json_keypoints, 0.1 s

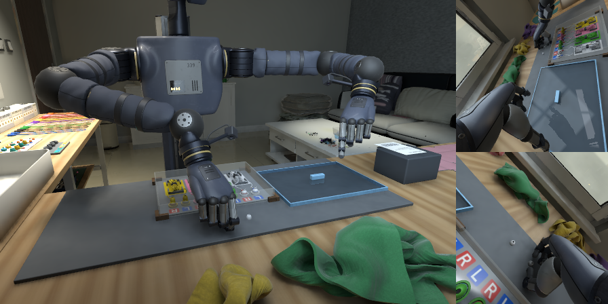R 628 -20 4, 0 0 -100, 97 26 0, 11, tips 18 28 107, 17 66 108, 6 43 74, -10 40 66, -21 39 60. L 529 357 104, 0 0 -100, -64 77 0, 71, tips 15 12 123, 15 -104 124, 6 -43 74, -10 -40 66, -21 -39 59. Base. Camera 1110 -147 324, -91 28 -30, 29 96 -2
{"right": {"points": [627.6, -20.2, 124.0, 612.6, -24.4, 4.0, 642.7, -16.3, 4.0], "thumb": [17.8, 28.4, 106.7], "index": [17.4, 65.9, 107.5], "middle": [6.1, 43.3, 74.0], "ring": [-9.8, 40.0, 66.2], "little": [-21.4, 38.9, 59.8]}, "left": {"points": [529.7, 357.6, 224.4, 500.2, 391.8, 104.4, 558.3, 322.4, 104.4], "thumb": [14.9, 12.0, 123.0], "index": [15.3, -103.7, 124.4], "middle": [6.1, -43.4, 74.2], "ring": [-9.8, -40.4, 66.0], "little": [-21.4, -39.0, 59.3]}, "base": [0.0, 0.0, 0.000]}

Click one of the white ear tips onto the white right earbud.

{"right": {"points": [627.8, -20.1, 137.3, 612.7, -24.2, 17.3, 642.8, -16.1, 17.3], "thumb": [17.8, 28.3, 106.7], "index": [16.6, 66.1, 107.5], "middle": [5.8, 43.7, 73.4], "ring": [-9.9, 40.0, 65.8], "little": [-21.6, 38.8, 59.5]}, "left": {"points": [536.4, 336.0, 221.2, 509.5, 363.4, 101.1, 562.4, 307.5, 101.2], "thumb": [14.9, -1.0, 124.0], "index": [15.3, -94.7, 125.4], "middle": [6.6, -42.8, 73.3], "ring": [-9.8, -40.5, 66.2], "little": [-20.8, -39.0, 58.6]}}
